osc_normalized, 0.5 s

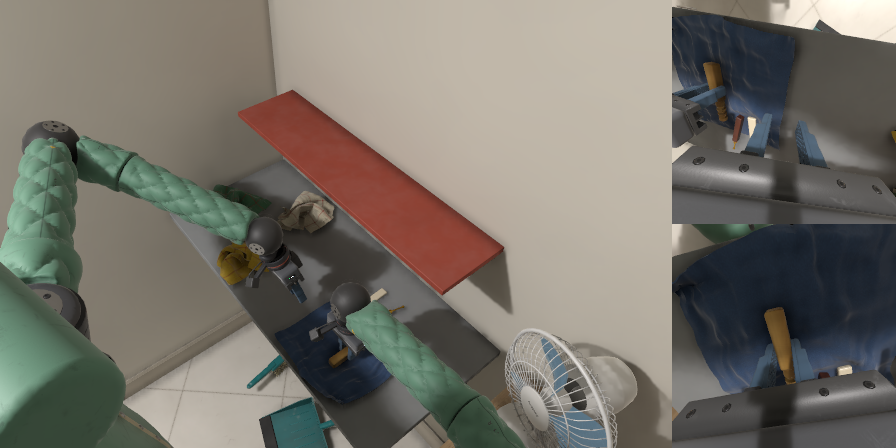R 609 194 22, 0 2 -100, -7 100 2, 21. L 575 368 90, 22 -25 -94, 2 97 -26, 34. Base. Camera 208 -330 1164, 39 57 -72, 82 -57 0

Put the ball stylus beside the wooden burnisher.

[0.001, -0.003, 0.010, -0.001, -0.014, 0.000, 0.43, 0.043, 0.099, -0.009, -0.056, 0.006, 0.038, 0.38, 0.000, 0.000, 0.000]
